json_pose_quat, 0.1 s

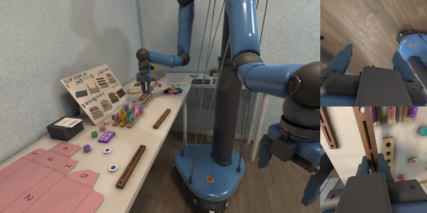R 413 -113 119, 1 1 -100, 82 -58 0, 23. L 307 677 146, 0 0 -100, 0 -100 0, 94. Base. Camera 641 843 473, -28 -86 -43, -94 34 -7
{"right": {"position": [0.413, -0.113, 0.119], "rotation": [0.001, -0.887, -0.461, -0.004], "gripper": 0.023}, "left": {"position": [0.307, 0.677, 0.146], "rotation": [0.000, 1.000, 0.000, 0.000], "gripper": 0.094}, "base": [0.000, 0.000, 0.000]}

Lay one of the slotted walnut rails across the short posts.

{"right": {"position": [0.391, -0.161, 0.119], "rotation": [0.000, -0.889, -0.457, 0.001], "gripper": 0.012}}
